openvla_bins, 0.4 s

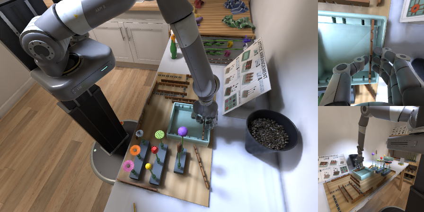R 244 81 844, 20 59 78, 95 8 -31, 10, tips 0 -18 176, 30 16 178, 0 16 178, -30 16 178. Base. Camera 835, -10 -59 -80

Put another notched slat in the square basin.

136 87 124 126 132 125 20 128 127 128 128 128 128 128 128 128 128 129 128 128 128 128
